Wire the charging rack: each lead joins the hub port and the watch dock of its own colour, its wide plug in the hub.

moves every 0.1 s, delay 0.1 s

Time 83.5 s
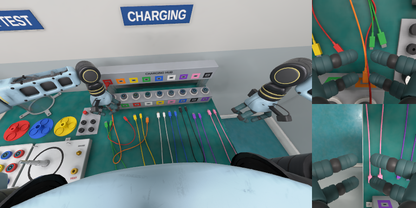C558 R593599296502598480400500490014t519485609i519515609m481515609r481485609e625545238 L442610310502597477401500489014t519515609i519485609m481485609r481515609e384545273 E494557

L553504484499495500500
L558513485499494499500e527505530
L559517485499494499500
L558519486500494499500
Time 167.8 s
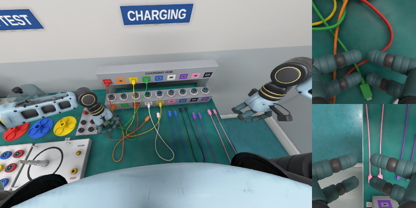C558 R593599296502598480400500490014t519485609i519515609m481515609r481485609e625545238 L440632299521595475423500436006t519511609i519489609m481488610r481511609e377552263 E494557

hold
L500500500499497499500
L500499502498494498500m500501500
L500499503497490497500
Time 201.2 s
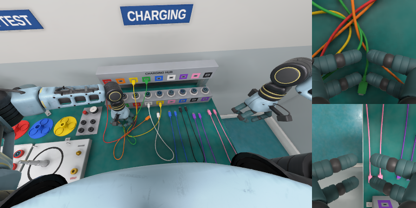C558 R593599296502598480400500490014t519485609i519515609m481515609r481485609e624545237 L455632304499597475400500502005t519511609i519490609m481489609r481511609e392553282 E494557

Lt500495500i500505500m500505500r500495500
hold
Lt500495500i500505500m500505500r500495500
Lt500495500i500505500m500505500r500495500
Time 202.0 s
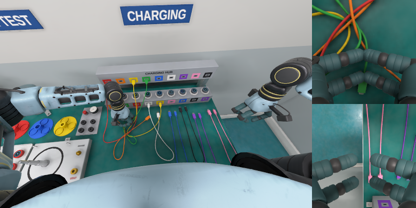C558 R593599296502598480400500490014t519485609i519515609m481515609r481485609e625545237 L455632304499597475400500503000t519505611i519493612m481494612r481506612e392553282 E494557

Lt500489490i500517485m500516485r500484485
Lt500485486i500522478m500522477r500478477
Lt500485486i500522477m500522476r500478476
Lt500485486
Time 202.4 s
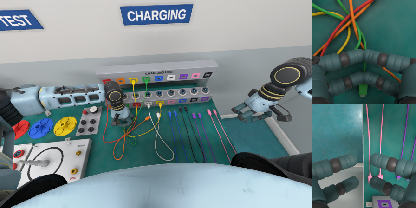C558 R593599296502598480400500490014t519485609i519515609m481515609r481485609e625545237 L455632304499597475400500503000t519504609i519494610m481495611r481505611e392553282 E494557

Li500522477
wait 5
Lt500491491i500516485m500516484r500484484
L500499500t500500497i500505494m500505493r500495493
Lt500505500i500497499m500496498r500503498
Lt500505500i500496499m500495498r500505498
L499499499
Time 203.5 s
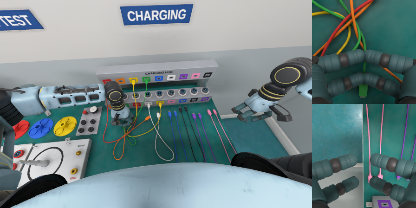C558 R593599296502598480400500490014t519485609i519515609m481515609r481485609e625545237 L455632304499597475400500503000t519508609i519492609m481493609r481507609e392553282 E494557

Lr500503500
hold
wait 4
L499502499500501499500
L499505499500502499500
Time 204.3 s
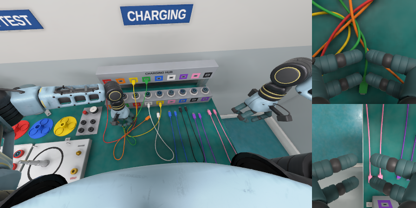C558 R593599296502598480400500490014t519485609i519515609m481515609r481485609e624545237 L455632304499597475400500503003t519509609i519490609m481490609r481510609e392553282 E494557

L499506499
L500506499
L500505499
L500504499
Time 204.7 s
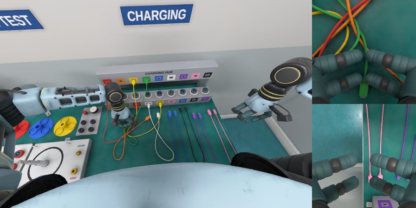C558 R593599296502598480400500490014t519485609i519515609m481515609r481485609e625545237 L455634304499597475400501504003t519509609i519490609m481490609r481510609e393554282 E494557

Lm500501500
hold
L499500499r500499501
Lm500500501
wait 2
L500500500
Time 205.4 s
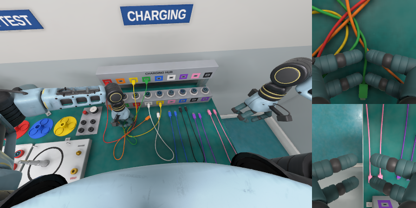C558 R593599296502598480400500490014t519485609i519515609m481515609r481485609e625545238 L455634304499597475400501504003t519509609i519490609m481491609r481509609e392555282 E494557

Lt500495500i500505500m500505500r500495500
hold
Lt500495500i500505500m500501500r500501500
Lt500495500i500505500m500499500r500501500
Lt500494499i500506499m500499499r500501499
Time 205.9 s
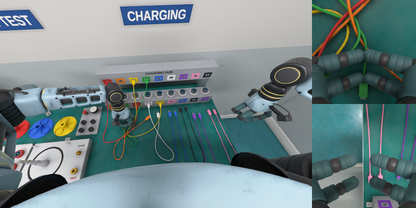C558 R593599296502598480400500490014t519485609i519515609m481515609r481485609e624545238 L455634304499597476400501504000t519505610i519493610m481492610r481508609e393555282 E494557

hold
L499500500t500497497i500505496m500504498r500496498
L499499500t500496495i500507494m500506497r500494497
L499498499
hold
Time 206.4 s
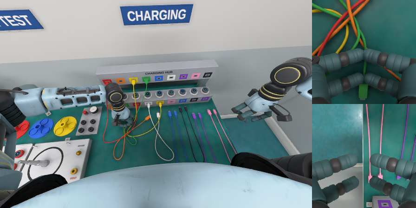C558 R593599296502598480400500490014t519485609i519515609m481515609r481485609e624545237 L455634305499597475400501504000t519505610i519494611m481493609r481507609e393554282 E494557

L500497499r500497498
L500493500500498500500t500495497i500507495m500504498r500496498
L501488501500496500500t500495496i500508494m500505497r500496497
L501483503499492500500t500494496r500495497
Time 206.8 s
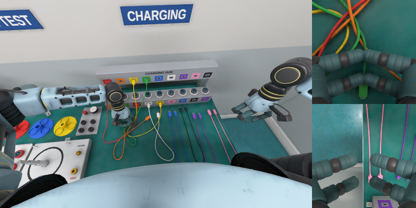C558 R593599296502598480400500490014t519485609i519515609m481515609r481485609e625545237 L455633305500597475400501503000t519505610i519494611m481494608r481506608e392554282 E494557

L502481505499489500500i500509493m500506496r500494496
L501482509499490500500t500493495m500506495
L501485511i500510492m500507495r500493495
L500491509500497500500m500508494r500493494
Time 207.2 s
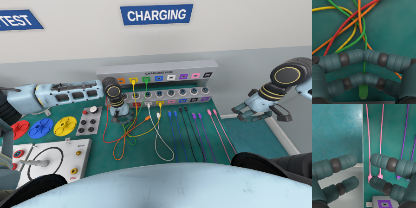C558 R593599296502598480400500490014t519485609i519515609m481515609r481485609e625545237 L455626307502597475400500492000t519504610i519494610m481494609r481506609e392552282 E494557

L500495505500499500500t500493494i500511491r500492494
L499498501t500492494i500512491m500509493r500492493
Li500512490r500491493
Lt500492493i500513489m500510492r500490492
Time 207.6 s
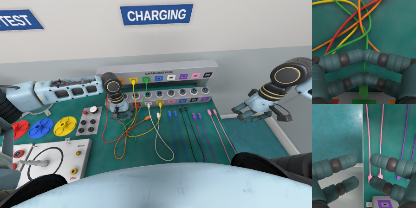C558 R593599296502598480400500490014t519485609i519515609m481515609r481485609e624545237 L456625309503597474400500491000t519504610i519494610m481495609r481506608e392551282 E494557

Lt500491493
Li500514489m500511491r500489491
Lt500491492i500514488m500511490
Li500515488m500512490r500488490
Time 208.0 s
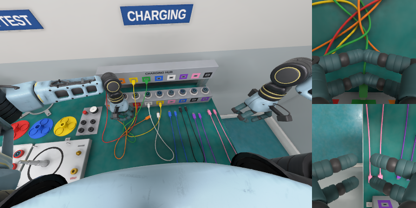C558 R593599296502598480400500490014t519485609i519515609m481515609r481485609e624545237 L456625309503597474400500491000t519504609i519494610m481495609r481506608e392551282 E494557

Lt500490492i500515487m500512489
Lt500490492i500516486m500513489r500487489
Lt500490491m500513488
Lt500489491i500517485m500514487r500487488
Lr500486488
Lt500489490i500517484m500515486r500486487
Lt500488490i500518483r500485486
Lm500516485
Lt500488489i500519482r500484485
Li500519481m500516484r500484484
Lt500487489m500517484
Lt500487488i500520480m500517483r500483483
Lm500518482
Li500521479r500482482
Lt500486487i500521478m500518481r500482481
Lm500519480
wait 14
L499500505500499500500
L498501510501498500500
L498501511
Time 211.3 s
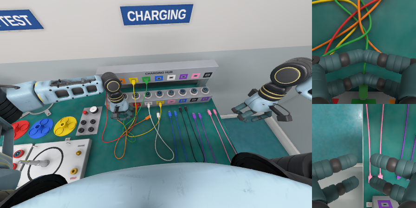C558 R593599296502598480400500490014t519485609i519515609m481515609r481485609e624545237 L455625311503597474401500490000t519503609i519494610m481495609r481506608e393552283 E494557

L498500509
L499500507
L499500506
L499500508
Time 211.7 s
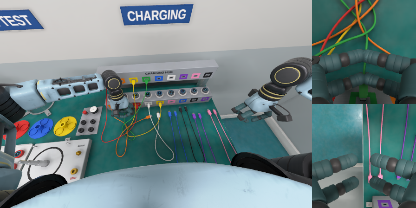C558 R593599296502598480400500490014t519485609i519515609m481515609r481485609e624545238 L455625314503597475401500489000t519503609i519494610m481495609r481506608e394552284 E494557

L498499511e507497506
L498499514
L497499516
L497499515r500481480
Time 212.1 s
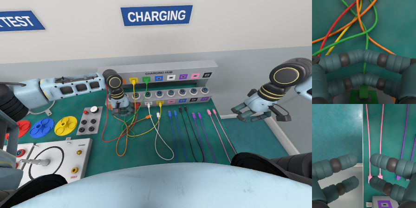C557 R593599297502598481400500490014t519485609i519515609m481515609r481485609e624545239 L455626316503597474401500489000t519503609i519494610m481495609r481506609e395552286 E494557

L498500512
L498500507
L499501502
L499500500
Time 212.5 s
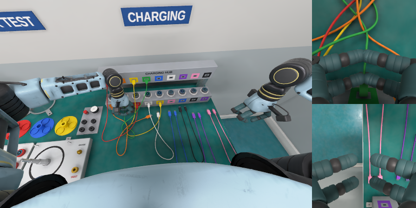C557 R593599297502598481400500490014t519485609i519515609m481515609r481485609e624545239 L455626317503597475401500489000t519503609i519494610m481495609r481506609e395552286 E494557

L499500499
L499500499
hold
L499500501
L499500502
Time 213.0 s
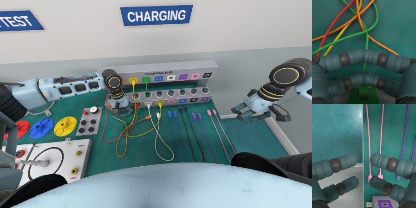C558 R593599296502598480400500490014t519485609i519515609m481515609r481485609e624545238 L455625315503597475401500489000t519503609i519494610m481495609r481506609e394552284 E494557

L499500503
hold
hold
hold
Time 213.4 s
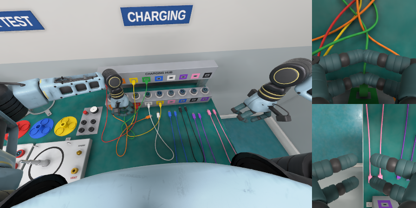C558 R593599296502598480400500490014t519485609i519515609m481515609r481485609e624545238 L455625316503597475401500489000t519503609i519494610m481495609r481506609e395552285 E494557

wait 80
Lm500518480
Lt500493492i500514486m500512487r500488487
Lt500504498i500501495m500500496r500500496
Lt500511500i500491499m500491500r500508500
Lt500510501m500489500r500510501
Lm500489501r500510502
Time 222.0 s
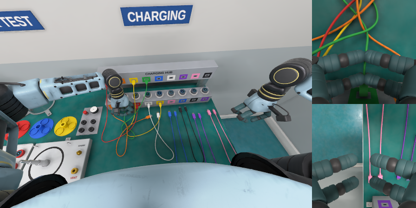C558 R593599296502598480400500490014t519485609i519515609m481515609r481485609e624545238 L455625316503597475401500489003t519510608i519491608m481492608r481509607e395552285 E494557

Li500496501m500491502r500508502
Lm500497500r500503500
Lm500501500r500499500
L499500498
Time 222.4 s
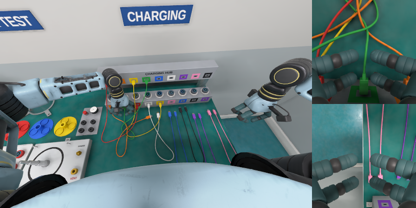C558 R593599296502598480400500490014t519485609i519515609m481515609r481485609e624545237 L455625316503597475401500489013t519515609i519486609m481482609r481517609e395552285 E494557

L499499498
hold
L500495497
L500485494
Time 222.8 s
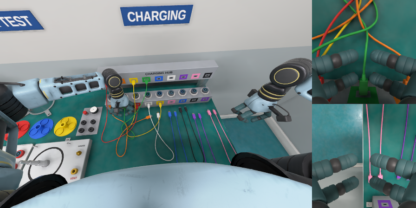C558 R593599296502598480400500490014t519485609i519515609m481515609r481485609e624545237 L455625316503597475401500489013t519515609i519485609m481484609r481515609e395551284 E494557

L501474489500501500500
L505465484500503500500
L513465478500506500500
L525481474500512500500e510491509
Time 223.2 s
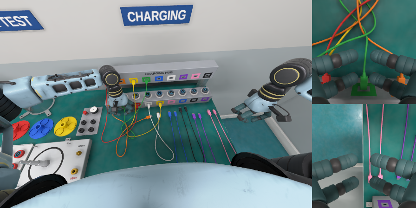C558 R593599296502598480400500490014t519485609i519515609m481515609r481485609e625545237 L456616312503597475400500491013t519515609i519485609m481485609r481515609e393548283 E494557

L535500471499517500500e521499517
L541516471499521500500e531506523
L540523473500520500500
L530526480500515500500
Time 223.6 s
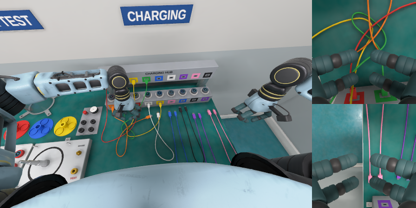C558 R593599296502598480400500490014t519485609i519515609m481515609r481485609e624545238 L468616303497597475401500511013t519515609i519485609m481485609r481515609e401548290 E494557

L518525487500509499500
L507517493500505499500
L502508497
hold
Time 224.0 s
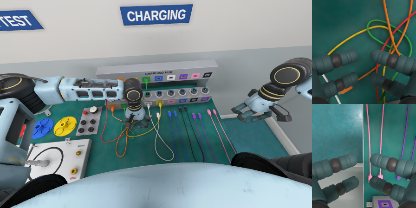C558 R593599296502598480400500490014t519485609i519515609m481515609r481485609e624545237 L474624298494597475403500523013t519515609i519485609m481485609r481515609e406552292 E494557

hold
hold
L501505505t500499500i500501500r500499500
L503511510t500497498i500505497m500505497r500495497
L504516514t500499500i500501500m500501500r500499500
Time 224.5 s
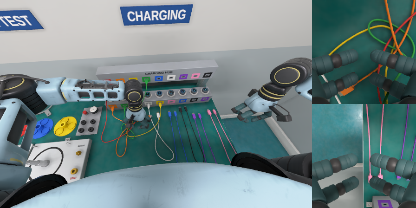C558 R593599296502598480400500490014t519485609i519515609m481515609r481485609e624545238 L475625299494597476403500523013t519515609i519486609m481485609r481515609e407553293 E494557

L504517514t500496497i500506496m500506496r500494496
L503517512t500500501i500499501m500500502r500501501
L501516509501500500500
L500515505
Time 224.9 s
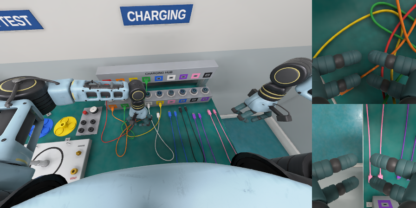C558 R593599296502598480400500490014t519485609i519515609m481515609r481485609e624545237 L476631304494597475403500523007t519512608i519489607m481488607r481511607e410556294 E494557

L499512503m500499501r500502502
hold
hold
L499502499
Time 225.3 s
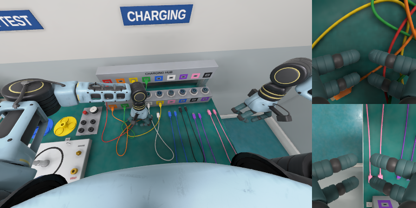C558 R593599296502598480400500490014t519485609i519515609m481515609r481485609e624545238 L476634306494597476403500523009t519513609i519487609m481487609r481513608e411557294 E494557

Lt500495500i500505500m500505500r500496501
hold
Lt500495500m500505500r500496501
Lt500495500i500505500m500505500r500501500
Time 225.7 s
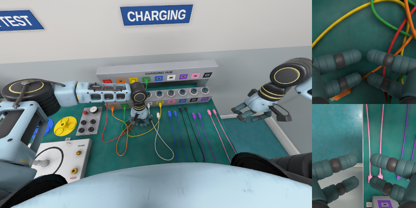C558 R593599296502598480400500490014t519485609i519515609m481515609r481485609e625545238 L476634306494597477403500523002t519509609i519491609m481491609r481512609e411557294 E494557

Lt500495500i500505500m500505500
Lt500495500m500505500r500502501
Lt500494499i500505500m500505500r500501501
Li500506499m500505500r500501501
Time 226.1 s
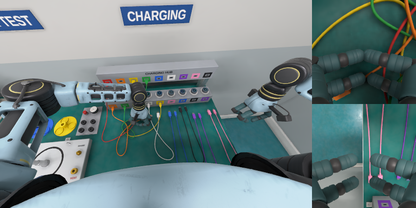C558 R593599296502598480400500490014t519485609i519515609m481515609r481485609e624545238 L476635306494597477403500523000t519505610i519493610m481496609r481513608e411557294 E494557

hold
Lt500496497i500505496m500502499r500498500
Lt500491492i500512489m500508493r500491495
Lt500487487i500519481m500514485r500483488
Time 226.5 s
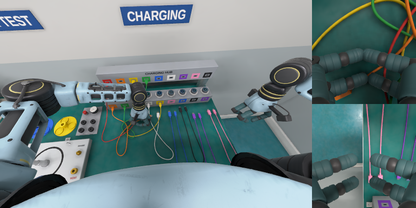C558 R593599296502598480400500490014t519485609i519515609m481515609r481485609e624545238 L476635306494597477403500523000t519504611i519493612m481498609r481513608e411557294 E494557

Lt500484483i500522475m500518480r500480482
Lt500485485m500517482r500482484
Li500522477r500482484
hold
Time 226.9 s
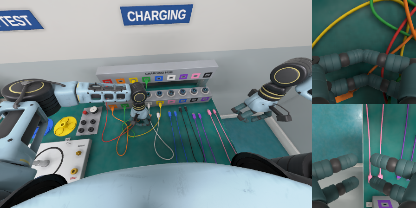C558 R593599296502598480400500490014t519485609i519515609m481515609r481485609e624545237 L476635306494597476403500523000t519503609i519494610m481500607r481510607e411557294 E494557

hold
hold
hold
hold
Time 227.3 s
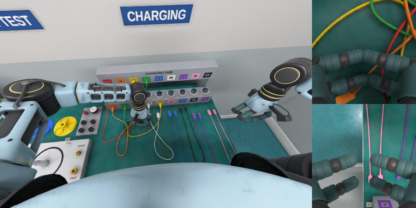C558 R593599296502598480400500490014t519485609i519515609m481515609r481485609e624545237 L476635306494597476403500523000t519503609i519494610m481500607r481510607e411557294 E494557

hold
hold
hold
L501498496
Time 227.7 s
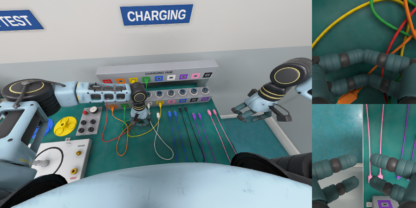C558 R593599296502598480400500490014t519485609i519515609m481515609r481485609e624545238 L476635306494597476403500523000t519503609i519494610m481500607r481510607e411557294 E494557

L502496493
L504496489
L505497485e501497501
L506498483
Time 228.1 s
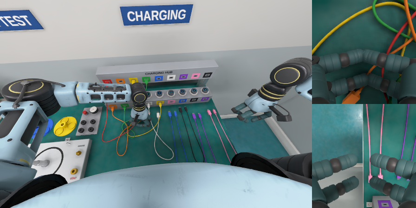C558 R593599296502598480400500490014t519485609i519515609m481515609r481485609e624545237 L477634303494597476403500523000t519503609i519494610m481500607r481510607e411557294 E494557

L506499483
L506500485
L504501487
L502501492
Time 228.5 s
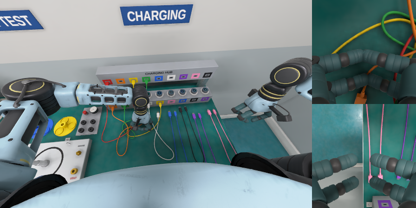C558 R593599296502598480400500490014t519485609i519515609m481515609r481485609e624545237 L480634298494597476403500523000t519503609i519494610m481500607r481510607e412557294 E494557

L500501496
hold
hold
hold
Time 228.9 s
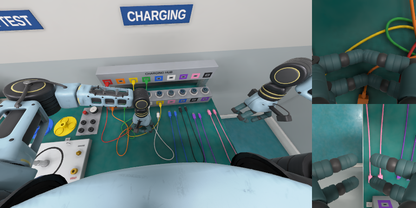C558 R593599296502598480400500490014t519485609i519515609m481515609r481485609e624545237 L480634297494597476403500523000t519503609i519494610m481500607r481510607e412557294 E494557

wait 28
L500500499
L500501499t500489489i500518482m500512487r500485488
Lt500498496i500508492m500501496r500492496
Lt500506499i500497498m500491501r500499501
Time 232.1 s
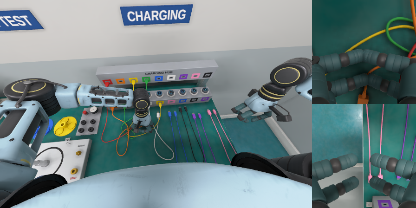C558 R593599296502598480400500490014t519485609i519515609m481515609r481485609e624545237 L480634297494597476403500523000t519503609i519494610m481500607r481510607e412557294 E494557

L499500499t500507500i500495499m500489502r500501502
hold
hold
hold
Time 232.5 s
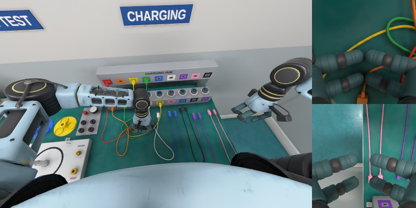C558 R593599296502598480400500490014t519485609i519515609m481515609r481485609e624545237 L480634297494597476403500523004t519510609i519490609m481490609r481510608e412557294 E494557

Lr500502502
hold
L498500499
Lr500502502
hold
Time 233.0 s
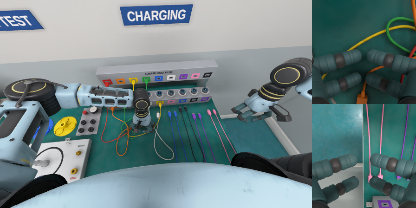C558 R593599296502598480400500490014t519485609i519515609m481515609r481485609e624545237 L480634297494597476403500523005t519511609i519489609m481489609r481510608e412557294 E494557

hold
hold
L501500503r500503503
L502500507
L503500511
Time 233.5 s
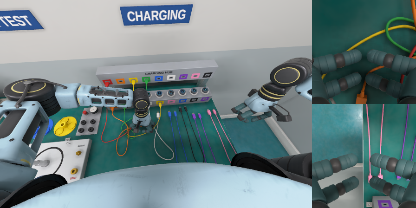C558 R593599296502598480400500490014t519485609i519515609m481515609r481485609e624545238 L480634297494597476403500523005t519511609i519489609m481489609r481510609e413557294 E494557

L503500513
L503501514
L503501512
L502501509
